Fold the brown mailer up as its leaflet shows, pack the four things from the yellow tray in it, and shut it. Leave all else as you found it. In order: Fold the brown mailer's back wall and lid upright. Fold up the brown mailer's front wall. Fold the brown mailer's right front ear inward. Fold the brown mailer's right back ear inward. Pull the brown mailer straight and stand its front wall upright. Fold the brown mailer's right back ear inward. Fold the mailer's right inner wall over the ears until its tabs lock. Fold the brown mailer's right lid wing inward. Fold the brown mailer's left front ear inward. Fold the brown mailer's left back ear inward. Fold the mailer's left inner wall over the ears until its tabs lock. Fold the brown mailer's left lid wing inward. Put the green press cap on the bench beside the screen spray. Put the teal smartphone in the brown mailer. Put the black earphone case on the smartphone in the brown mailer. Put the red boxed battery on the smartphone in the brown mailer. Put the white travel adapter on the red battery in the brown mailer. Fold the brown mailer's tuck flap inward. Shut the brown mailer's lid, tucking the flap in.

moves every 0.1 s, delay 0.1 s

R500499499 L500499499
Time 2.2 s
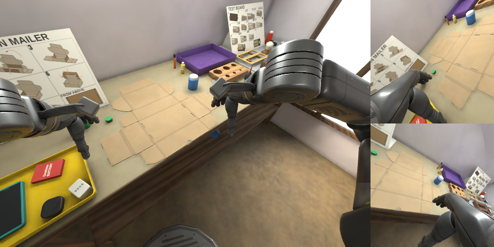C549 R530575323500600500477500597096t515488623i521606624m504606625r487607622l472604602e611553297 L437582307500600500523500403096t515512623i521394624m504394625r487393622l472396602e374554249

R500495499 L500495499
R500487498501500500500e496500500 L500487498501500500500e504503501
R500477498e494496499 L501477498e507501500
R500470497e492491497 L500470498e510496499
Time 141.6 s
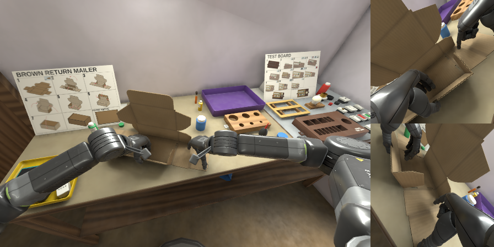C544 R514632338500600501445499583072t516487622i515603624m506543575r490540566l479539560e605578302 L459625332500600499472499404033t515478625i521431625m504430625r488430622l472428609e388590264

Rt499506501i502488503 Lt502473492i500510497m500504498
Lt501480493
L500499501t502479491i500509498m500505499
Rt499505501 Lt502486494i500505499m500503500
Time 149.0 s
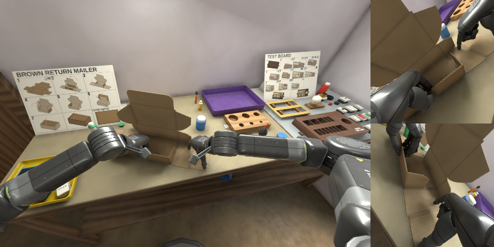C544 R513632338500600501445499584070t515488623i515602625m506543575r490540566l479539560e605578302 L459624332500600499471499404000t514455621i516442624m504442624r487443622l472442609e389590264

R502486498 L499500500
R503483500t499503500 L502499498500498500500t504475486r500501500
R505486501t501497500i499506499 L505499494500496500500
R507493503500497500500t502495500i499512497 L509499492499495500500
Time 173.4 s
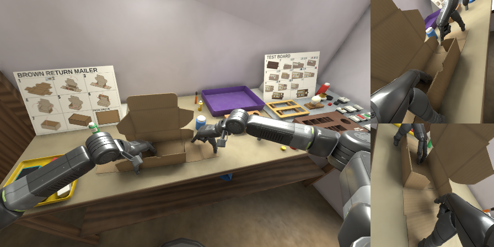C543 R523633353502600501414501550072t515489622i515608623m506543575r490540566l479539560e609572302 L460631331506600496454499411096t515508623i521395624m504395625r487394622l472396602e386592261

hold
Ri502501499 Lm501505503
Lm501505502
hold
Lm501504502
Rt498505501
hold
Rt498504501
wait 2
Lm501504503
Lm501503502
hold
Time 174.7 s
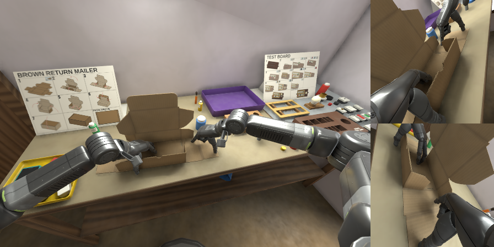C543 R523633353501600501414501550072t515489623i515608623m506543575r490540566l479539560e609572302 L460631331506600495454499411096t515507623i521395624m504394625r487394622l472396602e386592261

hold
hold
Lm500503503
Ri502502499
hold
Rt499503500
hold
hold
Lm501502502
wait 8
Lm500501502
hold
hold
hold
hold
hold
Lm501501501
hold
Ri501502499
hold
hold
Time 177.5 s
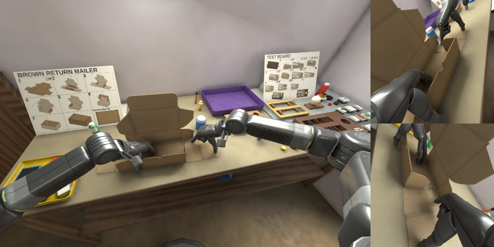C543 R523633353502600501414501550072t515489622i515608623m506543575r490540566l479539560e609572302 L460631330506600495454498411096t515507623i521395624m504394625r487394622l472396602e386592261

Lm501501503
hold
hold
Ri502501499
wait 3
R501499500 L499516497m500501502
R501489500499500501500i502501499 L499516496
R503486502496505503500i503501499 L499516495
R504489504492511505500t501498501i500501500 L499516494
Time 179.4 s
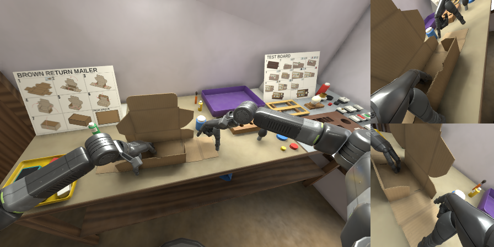C543 R526626356484596477435507575072t515488623i516606624m506543575r490540566l479539560e610569300 L460631330506600496454499411096t515507623i521395624m503392625r487394622l472396602e386592261

R481506515499499500500
R484510502499497499500 L499516496
R492508492498494498500 Lm503505503
R499504489498490497500
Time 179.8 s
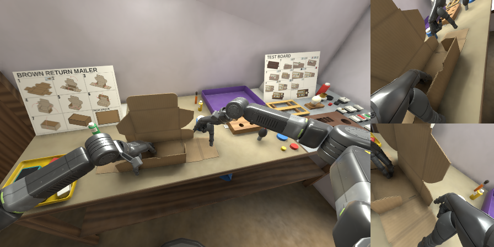C543 R520628361484595473435510575072t515488623i516606624m506543575r490540566l479539560e603572306 L460631329506600496455499411096t515507623i521395624m504393625r487394622l472396602e386592260

R503501489501486498500
R504501491504483499500
R503502492506482501500
R502502492507483501500
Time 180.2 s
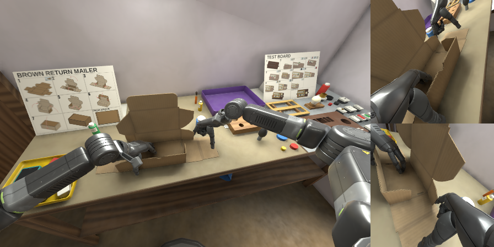C543 R521628357490596472424511564072t515488623i515606624m506543575r490540566l479539560e604572305 L460631330506600496455499411096t515507623i521395624m504393625r487394622l472396602e386592260

R501502495505489501500i500499500 Lm503506502
R501501498
hold
hold
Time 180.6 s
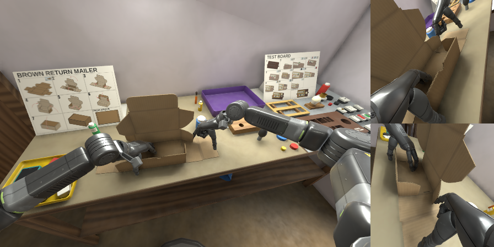C543 R522629355493597478415506552072t515488623i515606624m506543575r490540566l479539560e605573304 L460631330506600496455499411096t515507623i521395624m504393625r487394622l472396602e386592260

hold
Lm503506503
Lm503507503
R498501501
R498502502
Ri500499500
R499501501
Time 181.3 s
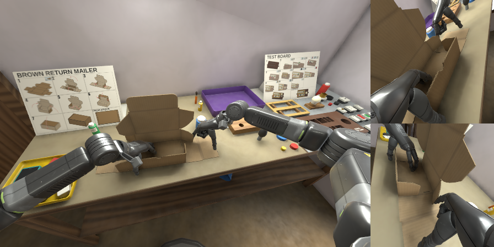C543 R522629355493597478415506552071t515488623i515605623m506543575r490540566l479539560e605573304 L460631330506600496455499411096t515507623i521395624m504393625r487394622l472396602e386592260

Ri501498500 Lm503508503
Ri501497501
Ri501495502 Lm503508504
Ri501494502
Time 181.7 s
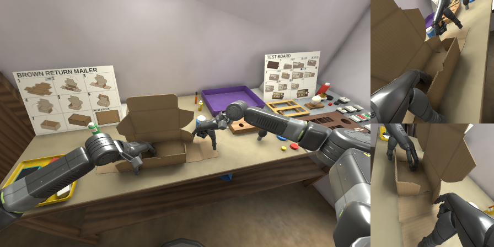C543 R522629355493597478415506552071t515488623i515604624m506543575r490540566l479539560e605573304 L460631330506600496455499411096t515507623i521395624m504393625r487394622l472396602e386592260

Ri500493502
Ri500494502
Ri500495501
hold
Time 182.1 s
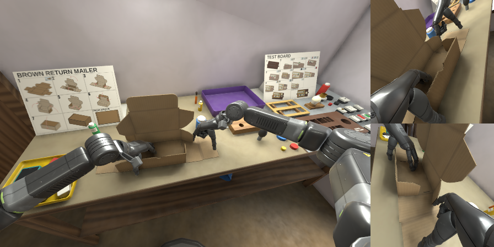C543 R522629355493597478415506552068t515488623i515598626m506543575r490540566l479539560e605573304 L460631330506600496455499411096t515507623i521395624m504393626r487394622l472396602e386592260

hold
Lm502508502
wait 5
Ri501499501
hold
hold
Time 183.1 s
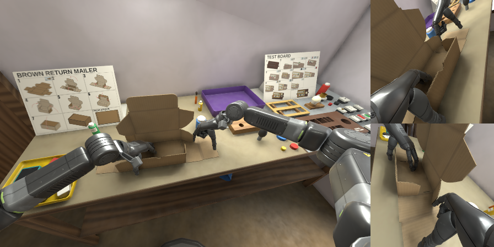C543 R522629355493597478415506552066t515488623i515595626m506543575r490540566l479539560e605573304 L460631330506600496455499411096t515507623i521395624m504393625r487394622l472396602e386592260

hold
Ri500500499
Ri500501499 Lm502509503
Ri500502499
Ri500503500
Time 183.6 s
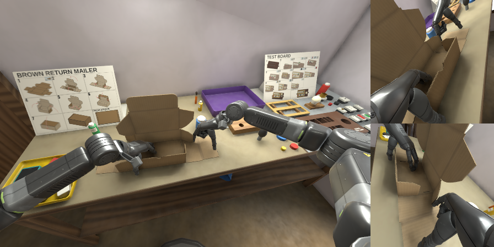C543 R522629355493597478415506552066t515488623i516594626m506543575r490540566l479539560e605573304 L460631330506600496455499411096t515507623i521395624m504393625r487394622l472396602e386592260

Ri500502500
Ri500501500
hold
hold
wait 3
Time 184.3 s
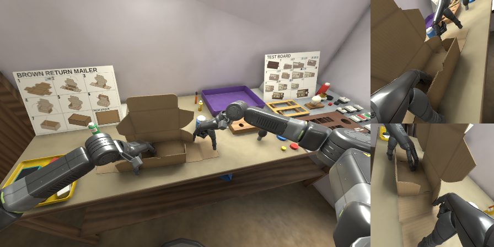C543 R522629355493597478415506552067t515488623i515597626m506543575r490540566l479539560e605573304 L460631330506600496455499411096t515507623i521395624m504394625r487394622l472396602e386592260

hold
hold
Ri501501500
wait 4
Lm503509504
Ri500501499
hold
hold
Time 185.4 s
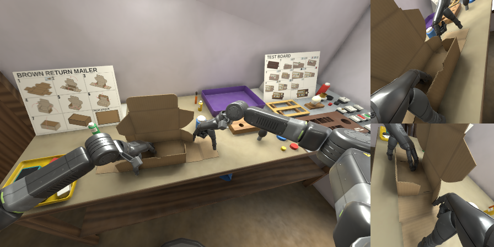C543 R522629355493597478415506552068t515488623i516597626m506543575r490540566l479539560e605573304 L460631330506600496455499411096t515507623i521395624m504394626r487394622l472396602e386592260

Ri500501500
Ri500500501
Ri500499501 Lm502509502
Ri500498500
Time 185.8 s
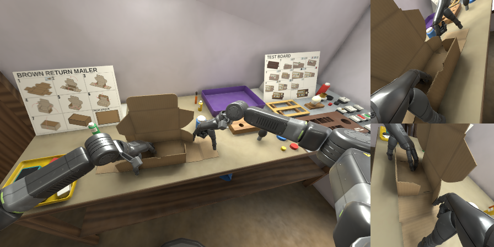C543 R522629355493597478415506552068t515488623i515598626m506543575r490540566l479539560e605573304 L460631330506600496455499411096t515507623i521395624m504394626r487394622l472396602e386592260

Ri500498500
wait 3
Ri501499500
hold
Ri501498501
hold
Ri500498501
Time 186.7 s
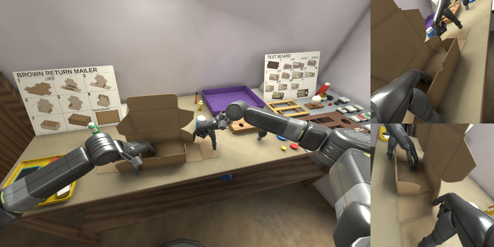C543 R522629355493597478415506552067t515488623i516596626m506543575r490540566l479539560e605573304 L460631330506600496455499411096t515507623i521395624m504394625r487394622l472396602e386592260

hold
hold
R496499497505495497500
R493499492510491495500i501500500
R489499489513488493500i501501499
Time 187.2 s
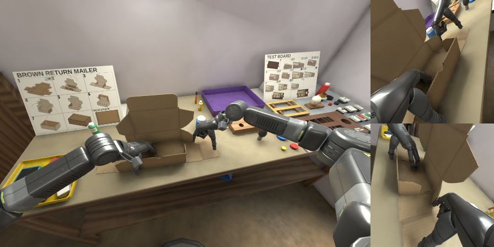C543 R521629354497599483412506548066t515488623i515594627m506543575r490540566l479539560e604573304 L460631330506600496455499411096t515507623i521395624m504394625r487394622l472396602e386592260

R487500489513487494500i501503499e497495504
R483500490513486494500i500503499
R481501492513487495500
R478502493514488495500
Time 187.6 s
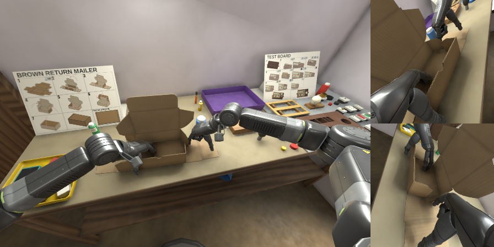C543 R516629350506600501406506533067t515488623i516597626m506543575r490540566l479539560e603572306 L460631330506600496455499411096t515507623i521395624m504394625r487394622l472396602e386592260

R476502496514490495500
R474502500512493496500
R475502503511497497500i500499500
R477502505510500497500
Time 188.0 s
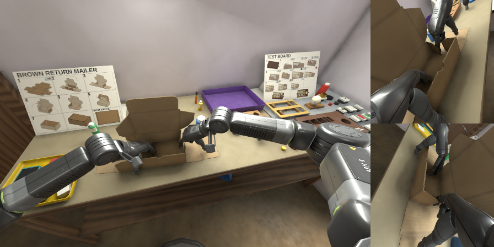C543 R508630350510598517403506525067t515488623i516596626m506543575r490540566l479539560e599573309 L460631330506600496455499411096t515507623i521395624m504394625r487394622l472396602e386592260

R479502506510503497500
R481501507510506497500
R484501507510508497500i500500501
R490501505507506498500i500500501
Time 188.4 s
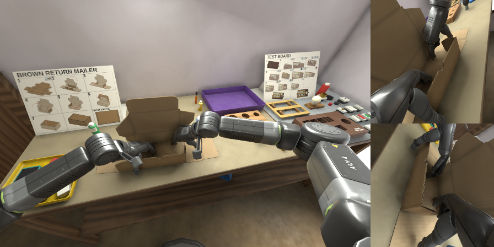C543 R501630353515595529405506530066t515488623i516594626m506543575r490540566l479539560e592575312 L460631330506600496455499411096t515507623i521395624m504394625r487394622l472396602e386592260

R497501502
R507500498496496501500
R516500494490492503500i500502499
R524500494486492504500i500503499
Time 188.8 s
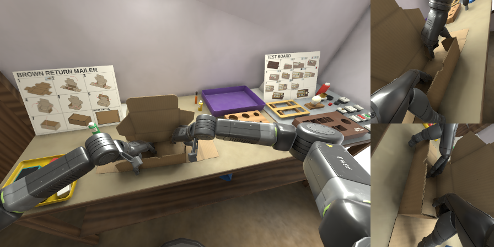C543 R501630353516594530405506531066t515488623i516594627m506543575r490540566l479539560e590576313 L461631330506600496454499411096t515507623i521395624m504394625r487394622l472396602e386592260

R528500494486496504500i500504499e525488488
R529499498486501504500i500503499
R528499500486506504500
R525499504485510505500i500506498
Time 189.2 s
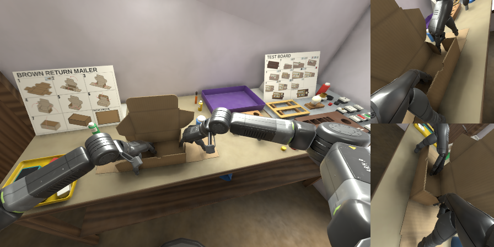C543 R511630350510599513404506526068t515488623i515598626m506543575r490540566l479539560e599572309 L460631330506600496455499411096t515507623i521395624m504394625r487394622l472396602e386592260

R522499505486511505500t500504502i500503500
R514497505t500503501i500504500
R507496502498502502500t500505501i500499501 Lt500499500
R502495501502499502500
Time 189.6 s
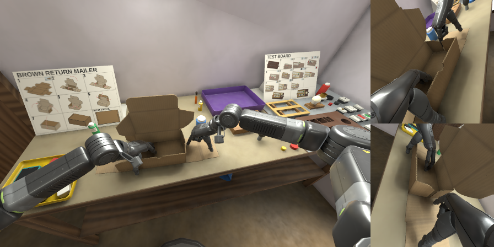C543 R518630351505600498407505536068t515490624i515603625m506543575r490540566l479539560e604571305 L460631330506600496455499411096t515507623i521395624m504394625r487394622l472396602e386592260

R501496501t500504501i500498501
R501496501502498502500t500504501i500497501m500500499
R501496501503498501500t500512503i500487503m500500497r500501498l500501498 Lm502510504
R501495501503498502500t500502500i500498500m500501500r500501500l500501500
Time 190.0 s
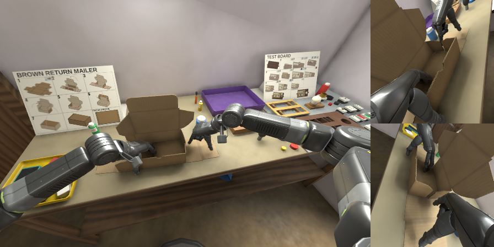C543 R518628351502600501406502534061t515495625i515598626m506543574r490540566l479539560e606571304 L460631330506600496455499411096t516507623i521395624m504394625r487394622l472396602e386592260

R501495501503499502500r500500501
R502496501503499502500l500500501
R501496501503499501500t500501499i500502498
R501496501502499502500i500498498 Lm502509503
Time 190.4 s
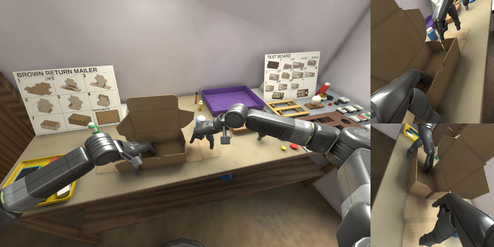C543 R519626351500600505405498532057t515497625i516593627m506544574r490540566l479539559e608571303 L460631330506600496455499411096t516507623i521395624m504394626r487394622l472396602e386592260

R501495501502498502500t500506499 Lm502509502
R503497502502498502500t500503500i500509499
R505498502502498501500t500503499
R509500503501497502500t500505495
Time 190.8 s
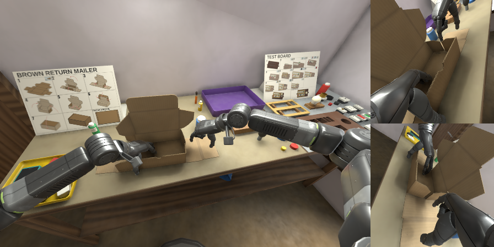C543 R520625352497600509405494530055t516502624i515600625m506544574r490540566l478539559e610570301 L460631330506600496455499411096t516507623i521395624m504394625r487394622l472396602e386592260

R512500504500496502500t500505494
R515501506500495502500t499504493
R516502506500495502500t499505491
R517503505500495502500t500505491 Lm503510503
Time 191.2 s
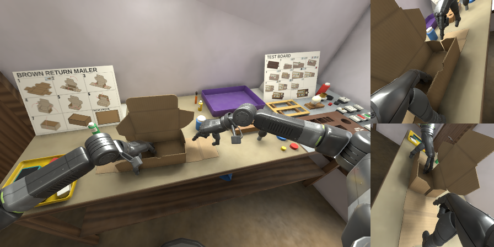C543 R525625353494599509403492524048t515509616i516600625m506544574r490540566l478539559e612570298 L460631330506600496455499411096t516507623i521395624m504394625r487394622l472396602e386592260

R516502505499495501500t501506491
R510501504t500506499i499492502m500499499r500500499
Rt500502498i499500500m500499500r500500499
Rt500500498i500495499r500501500
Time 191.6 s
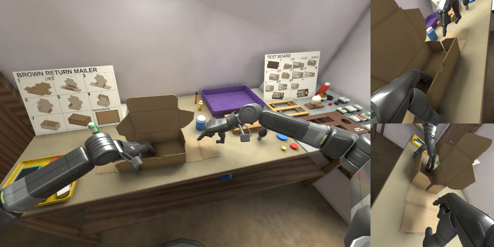C543 R530626354492599508402491520039t515516610i515596627m506543574r490540566l479539559e613571297 L460631330506600496455499411096t516507623i521395624m504394625r487394622l472396602e386592260

R499500501500500500500i500494499r500500501
Ri500492497
Ri500490490
Ri501489483
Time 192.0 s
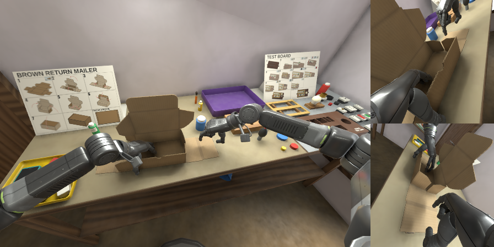C543 R530626355492599508402491520036t516515607i515589624m506543574r490540567l479539559e613571297 L460631330506600496455499411096t516507623i521395624m504394625r487394622l472396602e386592260

R499500500t500508499i501487498m500500498r500500498l500500499 Lm502510503
Rt500500501i500502500m500501500r500500499l501500500
Rt500500501i500500497
Rt501504499i501494493m500500499r500500499l500500499
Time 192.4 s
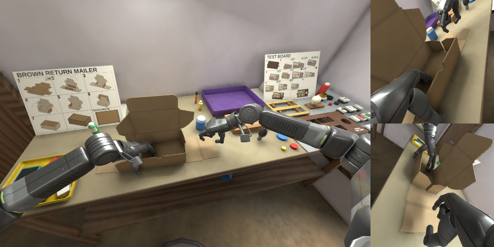C543 R530626354492599508402491520030t516517608i516580616m506544574r490540566l479539559e613571297 L460631330506600496455499411096t516507623i521395624m504394625r487394622l472396602e386592260

Rt500498500i500502497m500500501r500500501l500500501
Rt500499500i500501500
Rt500495501i500503497m500500501r500500501l500500501
hold
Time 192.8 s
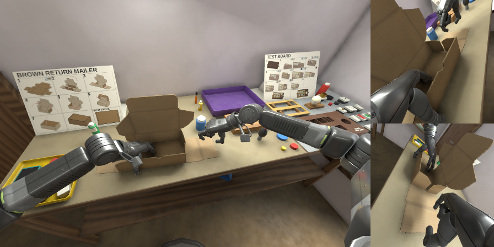C543 R530626354492599508402491520030t516516608i516579612m506544575r490540566l479539560e613571297 L460631330506600496455499411096t516507623i521395624m504394625r487394622l472396602e386592260

hold
hold
hold
Rt499500500
hold
hold
hold
hold
hold
hold
hold
hold
Lt499500500
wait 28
Lm502510504
hold
hold
Lm502510503
hold
hold
hold
Lm502510502
hold
hold
hold
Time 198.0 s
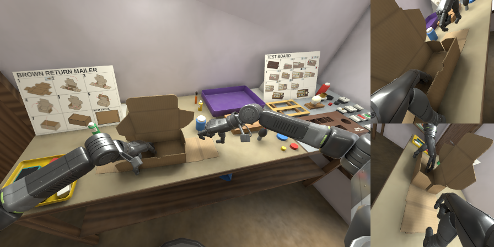C543 R530626354492599508402491520032t515515608i516579609m506544574r490540566l478539560e613571297 L460631330506600496455499411096t515507623i521395624m504394625r487394622l472396602e386592260

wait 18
Lm503510503
hold
hold
hold
R502505504499493500500 L499516494
R504511507498488501500 L499516493
R505520507498489501500e491508508
R504524504
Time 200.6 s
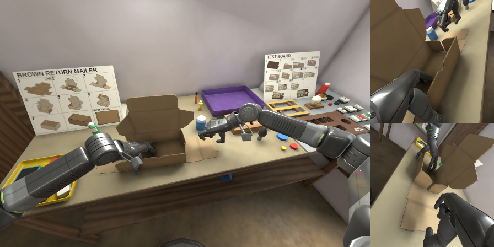C543 R531627355491599506401490512032t515515608i516579609m506544574r490540566l478539560e612572298 L460631330506600496455499411096t515507623i521395624m504393625r487394622l472396602e386592260

R502521501
R499515500
R497507500
R494503500
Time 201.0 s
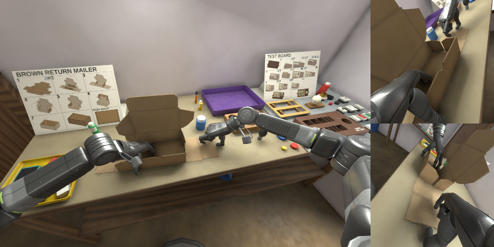C544 R532635356490599505401490508032t515515608i516579609m506544574r490540566l478539560e610574298 L460631329506600496455499411096t515507623i521395624m504393625r487394622l472396602e386592260

R493501500
R492500499
R495497500t501500500 Lm502512503
R498494500
